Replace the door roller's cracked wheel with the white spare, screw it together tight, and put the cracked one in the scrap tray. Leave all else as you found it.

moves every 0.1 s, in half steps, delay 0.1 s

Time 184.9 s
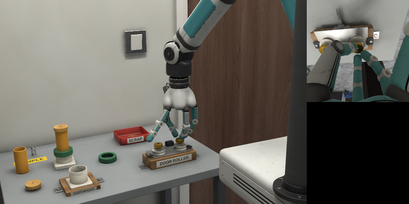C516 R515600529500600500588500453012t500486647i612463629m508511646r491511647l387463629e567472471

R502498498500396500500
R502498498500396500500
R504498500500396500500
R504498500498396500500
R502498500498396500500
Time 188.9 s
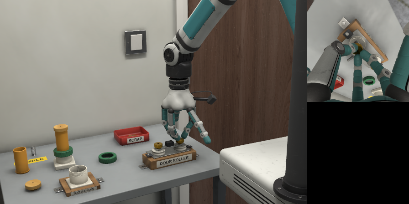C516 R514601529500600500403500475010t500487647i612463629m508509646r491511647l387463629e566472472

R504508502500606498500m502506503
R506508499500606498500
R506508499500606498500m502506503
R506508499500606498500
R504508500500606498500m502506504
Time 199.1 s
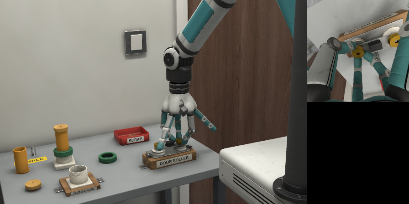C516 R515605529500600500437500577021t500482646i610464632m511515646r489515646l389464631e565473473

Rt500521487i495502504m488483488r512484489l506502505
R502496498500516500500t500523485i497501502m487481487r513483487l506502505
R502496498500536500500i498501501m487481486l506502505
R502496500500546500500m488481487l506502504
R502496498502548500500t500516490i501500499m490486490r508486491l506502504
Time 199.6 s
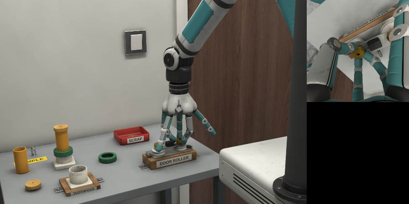C516 R515605529500600500451501587019t500483645i597468642m511514646r491515645l398467638e565473473

R502496498502548500500t500515491m488488491r506486492l506502504
R502496498500548502500t500517490m486487490r506484491l506502504
R502496500500548502500t500520487m485486488r507481488
R502496500500548500500t500522485m483484486r508479486l502501501
R502496500500548500500t500523485
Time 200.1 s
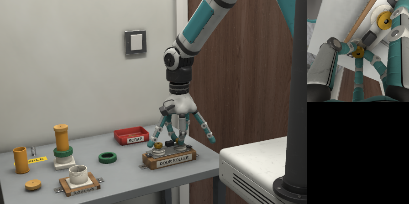C516 R515605529500600500495500600019t500483645i595469643m513513646r492516645l406469644e565473473

R502496500500550500500
R502496500500550500500l501501500
R502496500500548500500t501523485m482485486r506478487l502501501
R502496500500534502500
R504496498500516500500t501523485m481487487r505476487l503501501
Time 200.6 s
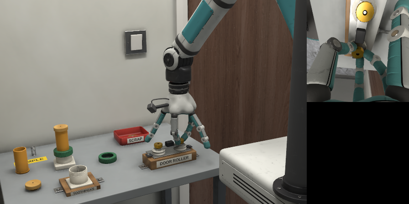C516 R514605530500600500539500592018t500483645i594469644m512511645r493517645l408470644e565473473

hold
Rt501523485m482489488r505475486
R504498498500500500500
Rt501523485m482490488r504474485
Rt501522485
Rt501523485
Rt501523485r504473484
R502498500t501523485
Rt501523485m483490489
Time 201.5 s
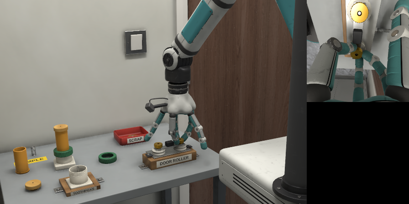C516 R514605530500600500542500591018t500483645i594469644m510511645r492517646l411471645e564473473

Rt502523485m483491489r504473484
R504498498t502523485
R504498498500498500500t501514492i503499498m491493494r506485491
R508498495500492500500t500502499i501500500m498499499r501497499
R510496495500486500500t500499500m501500500r500501500
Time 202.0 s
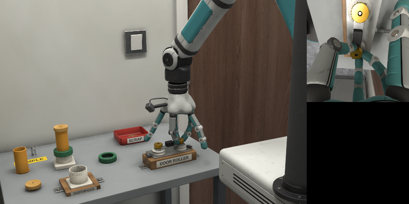C516 R514605530500600500540500592018t500483645i594470644m510512645r491517646l411471645e564474473

R510498495500482500500r499500500
R508498497500484500500t500500499m499500499
R506496497500490500500t500500499i499500500m498500499r498500500
R504488498500494500500t500496500i503499498m501504499r496503500l496499498
R502470500t500490501i510496493m503509500r493506500l488496493
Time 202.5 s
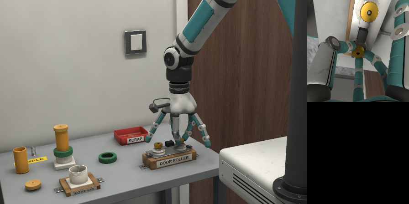C516 R515604529500600500528500596024t500480645i594470644m514514646r490518646l411471645e565473473

R506444495504500504500t500489501i512496492m505512500r493507500l484495491
R511418489515500512500t500493501i509497493m504508501r495505500l485495490
R516406482524500522500t500498500i506498495l489496491
R522416478531500527500l495498495
R524430477533500531500r499500500
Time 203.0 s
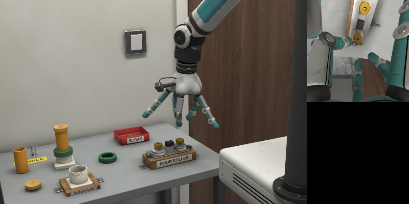C516 R517585527488598514528490596044t500470646i605466636m518525646r483525646l394466635e577467459

R518446480529500525500i504499497
R514460484522500518500i504499497
R507478493511500511500i504499497
Ri504499496
Ri504499496
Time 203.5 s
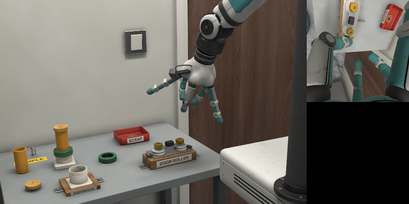C516 R520574523471590533531476592044t500470646i609465633m518525646r482525646l394465635e596465438

R502500502500500500500i503499497
hold
hold
hold
hold
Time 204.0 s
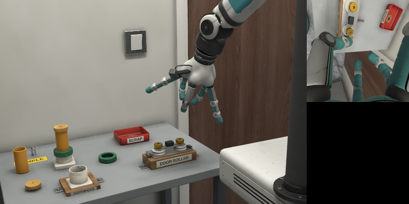C516 R520574524471590533531476592044t500470646i613464629m518525646r482525646l394465635e596465438

hold
hold
hold
hold
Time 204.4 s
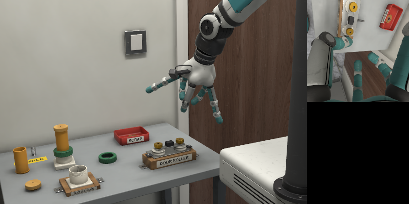C516 R520574524471590533531476592044t500470646i613464629m518525646r482525646l394465635e596465438

hold
hold
hold
hold
R502498500
done
